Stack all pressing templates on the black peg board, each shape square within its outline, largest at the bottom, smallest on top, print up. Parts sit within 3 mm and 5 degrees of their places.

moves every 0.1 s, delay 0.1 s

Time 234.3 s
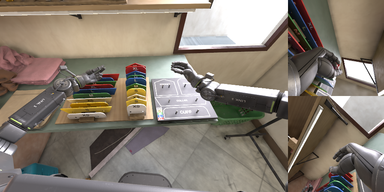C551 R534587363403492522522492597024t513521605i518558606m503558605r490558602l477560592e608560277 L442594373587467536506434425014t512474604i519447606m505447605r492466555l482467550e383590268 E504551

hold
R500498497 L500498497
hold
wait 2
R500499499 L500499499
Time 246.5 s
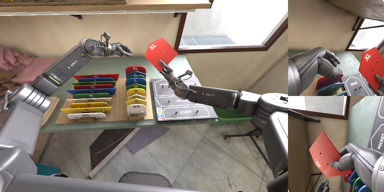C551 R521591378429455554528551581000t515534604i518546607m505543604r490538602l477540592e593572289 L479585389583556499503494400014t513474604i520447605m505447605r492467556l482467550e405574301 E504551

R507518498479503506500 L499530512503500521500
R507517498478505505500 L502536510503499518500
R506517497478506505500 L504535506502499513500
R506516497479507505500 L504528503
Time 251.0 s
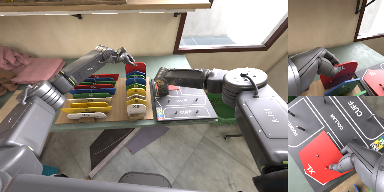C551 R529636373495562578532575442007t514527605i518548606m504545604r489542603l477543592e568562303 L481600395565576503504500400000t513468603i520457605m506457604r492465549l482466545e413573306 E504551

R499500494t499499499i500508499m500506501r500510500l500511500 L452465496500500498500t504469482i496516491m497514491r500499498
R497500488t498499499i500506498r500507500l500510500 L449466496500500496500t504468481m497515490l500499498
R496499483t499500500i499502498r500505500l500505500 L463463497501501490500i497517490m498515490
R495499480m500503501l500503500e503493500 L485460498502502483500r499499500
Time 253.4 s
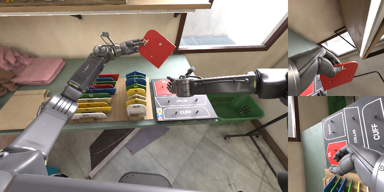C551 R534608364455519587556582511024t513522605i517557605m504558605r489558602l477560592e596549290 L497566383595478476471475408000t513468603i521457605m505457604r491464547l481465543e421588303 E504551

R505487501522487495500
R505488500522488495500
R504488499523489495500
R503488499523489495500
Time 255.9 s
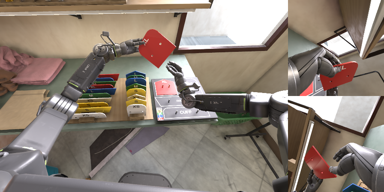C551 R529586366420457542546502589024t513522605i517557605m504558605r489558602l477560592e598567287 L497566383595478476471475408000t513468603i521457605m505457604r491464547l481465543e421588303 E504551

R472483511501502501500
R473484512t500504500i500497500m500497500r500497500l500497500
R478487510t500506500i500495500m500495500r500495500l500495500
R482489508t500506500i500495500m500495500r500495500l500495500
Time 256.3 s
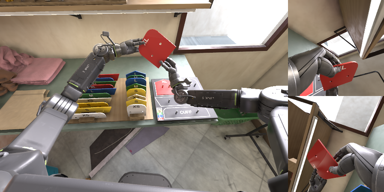C551 R520582370422456544548501588023t513522605i517557605m504557605r489558602l477560592e592567291 L497566383595478476471475408000t513468603i521457605m505457604r491464547l481465543e421588303 E504551

R489493504t500506500i500494500m500495500r500495500l500494500
Rt500505500i500494500m500495500r500494500l500494500
Rt500505500i500494500m500495500r500495500l500494500
Rt500505500i500494500m500495500r500494500l500494500
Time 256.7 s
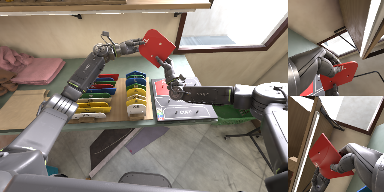C551 R516579373422456544549501587007t513530605i517549606m504550605r489550602l477551592e589566293 L497566383595478476471475408000t513468603i521457605m505457604r491464547l481465543e421588303 E504551

Rt500505500i500494500m500495500r500494500l500494500
R500499499t500501500i500499500m500495500r500494500l500495500
Rt500503499i500496499m500499500r500495500l501496499
Rt501517493i500488495m500497498r500495500l501496499
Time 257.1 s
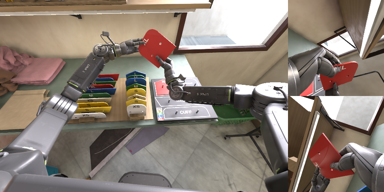C551 R516579373422456544549501587002t513531606i517547607m504544606r489543603l476545592e589566293 L497566383595478476471475408000t513468603i521457605m505457604r491464547l481465543e421588303 E504551

Rt504532484i499483492m500494496 Lt504468481m499514491
Rt506541474i498479488m500491494l500498500 Lt502475488i496512494m499511494
R501500499t505539475m501493496 L502500498t501491497i499504498m500504498
R502500499t504537477i497475487m501492496r502493497l500499500 L502501499t500501500i500499500m501500500
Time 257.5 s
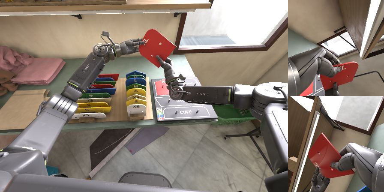C551 R516579373422456544548501587000t514534605i518546606m503543604r489540603l477542591e589566293 L497566383595478476471475408000t513468603i520457605m504457604r491464547l481465543e421588303 E504551

R503500499r502493496 L502501499t500501500i500498500m501499500
Rm501491495l500499500 Lt500501500i500498500m500498500
Lt500501500i500498500m500498500
L499499499t500504500i501493500m500493500r500501501l500501501
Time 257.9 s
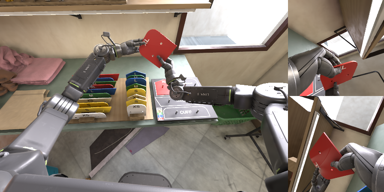C551 R516579373422456544549501587000t515535604i518547607m503543604r490539602l477541591e589566293 L498566383595478476471475408003t513470604i521455605m505455604r491464547l481465543e422588303 E504551

L490501501t500505500i500493500r500500503l500500502
Rt501536477i497474486r501497499 L479504504r500501504l500501503
L466510507501499503500t500501501i499497501m500497501l501502505
R500500499 L459514507502499506500r501502504l501501503
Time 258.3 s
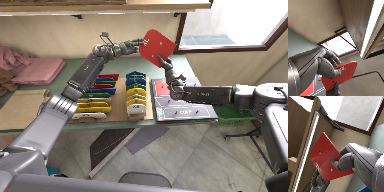C551 R516579373422456544549501587000t516535604i518546607m506543604r490538602l477540592e589567293 L494567384595478476471475408014t513475604i521448605m505449604r491465550l481465545e420588303 E504551

R503502499498501501500e499498501 L462518504504498512500r500501504l500500502
R507505499496502502500 L470520499506497516500r500501503l500500501
R512509499492504504500 L480520495507496520500l500500501
R517513500489505506500 L486520493508496522500r500500501
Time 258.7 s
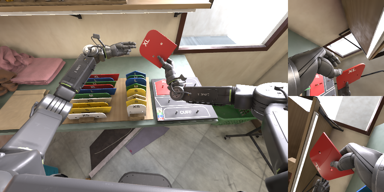C551 R518580373423456546550504587000t516535604i518546607m506543604r490538602l477540592e590566292 L483574386597491478477476406014t513474605i520447606m505448605r491466554l481466548e414586301 E504551

R522516500486507508500 L489519494508496523500l501500501
R525518501485508509500 L491519494508496522500
R526518500484508510500 L491519496508496522500
R526519500483509510500 L492518496508495522500l500501501
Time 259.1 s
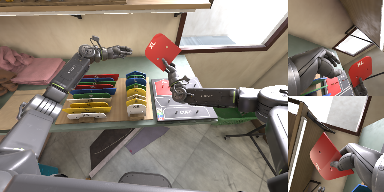C551 R524585374430457557554519582000t516535604i518546607m506543604r490538602l477540592e593567291 L479581385597515483486480403014t513474605i520447606m505448605r492466555l482466549e409584299 E504551

R527519500482509511500 L492517498509495522500
R527519500482509511500t500535478i497474486m498491495r501496498 L494516499510495522500
R527518500482509511500 L495518500510495522500
R527518500482510511500 L497522501509495521500
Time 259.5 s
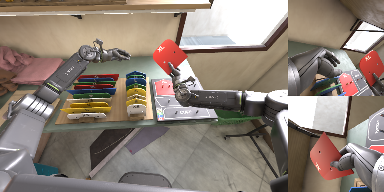C551 R533592374441462571558541570000t516535604i518546607m507543604r490538602l477540592e597568287 L476588385591539491495488401014t513474605i520447606m505448605r492466555l482467550e403581298 E504551

R527517500482510511500 L500529501508495519500
R527517500481510511500e507492496 L503536501507496515500e502501501
R526516500481510510500 L506535500505497511500
R526515500481510510500 L506529499
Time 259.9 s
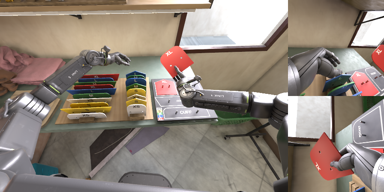C551 R544599375456473585558564551000t516535604i518546607m507543604r491537602l477540592e600566285 L476599386580560501503498400014t513474605i520447606m505447605r492466555l482467550e402580297 E504551

R525514499481511511500 L504518499
R525513499482511511500
R524512499482511511500
R524512499482511510500t499535478m497490494r500498498
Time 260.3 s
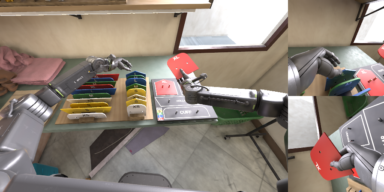C551 R552605375469487594554579529000t516535604i518546607m507543604r491537602l477540592e603563283 L477606386578563503504500400014t513474605i520447606m505448605r492466555l482467550e403581297 E504551

R523512499481511510500
R522512498481511510500
R522514498482511511500
R522516498483510510500
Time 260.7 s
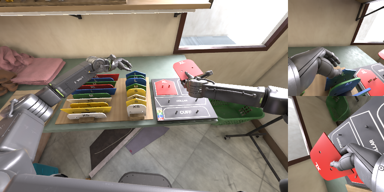C551 R561610375482504598546589504000t516535604i518546606m507543604r490537601l477540592e604560282 L477606386578563503504500400014t513474605i520447606m505448605r492466555l482467550e403581297 E504551

R522520498483510510500
R521524499484510509500
R518530499486509508500 L500499498
R515534499489507507500
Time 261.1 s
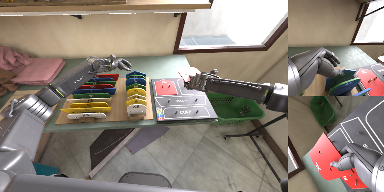C551 R567616375490519598536592485000t516535604i518546606m507543604r490537601l477540592e604559282 L477606386578563503504500400014t513474605i520447606m505448605r492466555l482467550e403581297 E504551

R510531499492504504500
R505525498
R502515498498501501500
hold
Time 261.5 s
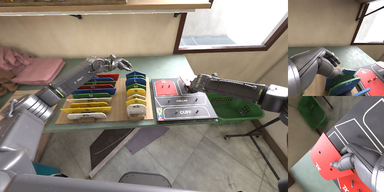C551 R571628375495529595529592473000t516535604i518546606m507543604r490537601l477540592e602563284 L477606386578563503504500400014t513474605i520447606m505448605r492466555l482467550e403581297 E504551

Rt498535478m497489493r500498499
hold
hold
R499499499500501497500 L503505499
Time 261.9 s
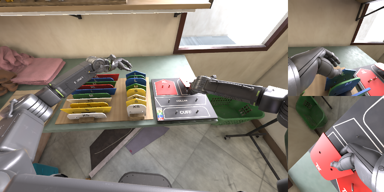C551 R572629375495530595528592473000t515535604i518546607m506543604r489538601l477540592e602563284 L477606386578563503504500400014t513474605i520447606m505447605r492466555l482467550e403581297 E504551

R498499499499502494500 L505512499
R496500499499502492500 L507519499
R496501498498503491500 L508521499t500496500i500504500m500503500
R497506498498502493500 L510520499t500494500i500506500m500505500
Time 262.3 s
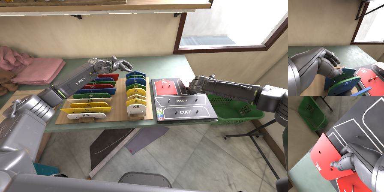C551 R571629375498531595532590471000t515535604i518546607m506543604r489538601l477540592e600563285 L478609386578563503504500400014t513474605i520447606m505448605r492466555l482467550e404583297 E504551

R498510499497501495500 L511515499t500494500i500507500m500505500
R499511499494501498500 L508509499t500494500i500507500m500505500
R500509499490500499500 L504504499t500494500i500506500m500505500
R500506499487500499500 Lt500498500i499503499m500505500
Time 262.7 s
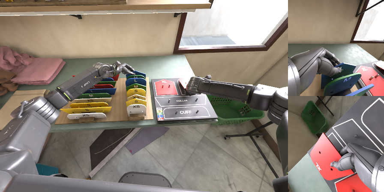C551 R571632375502534594537587468000t515535604i518546607m506543604r489538601l477540592e597564288 L481614386578563503504500400003t513469605i521453606m505453605r492466555l482467550e407585298 E504551

R500504500485500499500 Lt501491496i498507497m500503498
R500503500483500499500t498535478i497473485r501497499 Lt503476488i496512495m499509494r500500498l501499498
R500504500482500499500 Lt505463477i495517491m498514490
R500505501483500499500 Lt506461475i495518490m498515490r500500497
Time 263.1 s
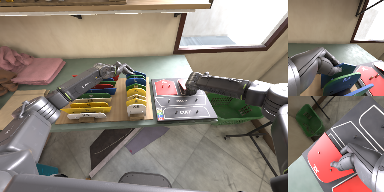C551 R571634375502550586538580453000t515533605i518545606m506542603r489537601l477540592e593563292 L482615386578563503504500400000t513468605i519457606m505456604r492466554l482467549e407585298 E504551

R499506501485500499500t498530485i498481491m499493496r501499500 L501498500t506461476i495519490l500500498
R499506501488500499500t498512496i500495498m499499499r500500499 L501491500r500500498l500500498
R499505501490500499500t499502500i500503501m500502501r500501500 L501483500r500500498
R500504501492500499500t498503499i500504501m500503501r499503500l500502500 L499471501t506463476r500500498l500500498
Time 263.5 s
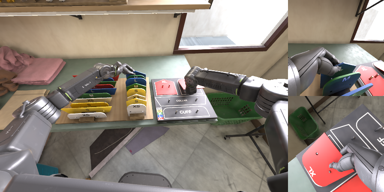C551 R571635375502561579537573443001t517528606i518543605m506540602r490536601l477540592e590563294 L482614387578563503504500400000t513466604i520456606m506456604r492466552l482467547e407585299 E504551

R500502502493500499500t498503499i500503501m501504501r499504501l500503500 L496461500
R500500501495500500500t498503498i500501499m501504500r499504500l500503500e490498507 L487454499m498516490r500500498l500499498
R500499500495499500500t497500498i500505499m501507500r500507500l499507500 L476451497
R499500495t495501498m499507501r500509500l499511500 L467451497
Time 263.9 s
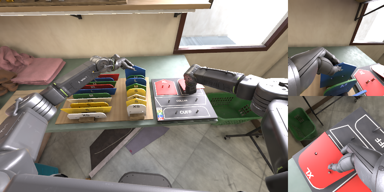C551 R570636375502566576537569439009t517525606i518549606m506544603r489540601l477543591e588563295 L479601386578563503504500400000t513466604i521456606m505456604r492466550l482466545e403579299 E504551

R498500489t494501499i500504499m498505502l500509500 L465450497500501497500r500499498l500499498
R498499483t495502499m498503502r500508501l500506500 L477452497499503491500
R497498479500500500500t496503499i499500499m498502501l501503500 L495455497498505484500
R498499478t500501500i499499499 L514463498498506479500
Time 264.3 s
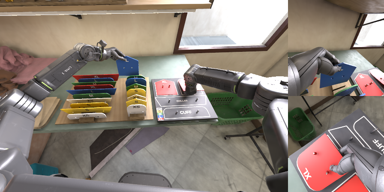C551 R570636372502567574538568437014t512526604i518554605m505551605r489549601l477553591e589562294 L470588386580561503504499400000t513466604i521456606m505456604r492465548l482465543e398574296 E504551

R499500479 L528472500497507477500
R500500481i500498500 L536480500497507476500r500499499
R500497482t501500500 L538485500496507476500
R500487487 L538489498495506476500
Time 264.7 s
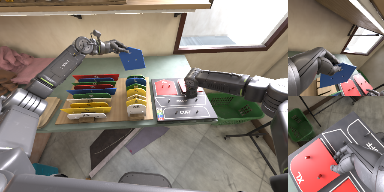C551 R569636365502567574538568437013t512527604i517553605m504552605r489552602l477554591e595561290 L479576385593537493494496400000t513466604i521456606m505456604r492465547l482465543e405578300 E504551

R499474492 L537491497493506476500
R498462496503498499500e507478497 L535494496492506476500e524515506
R495456497506496498500i500500501e506470496 L533496495490506477500e532521506
R493462497511493496500e507473495 L531498494489506478500
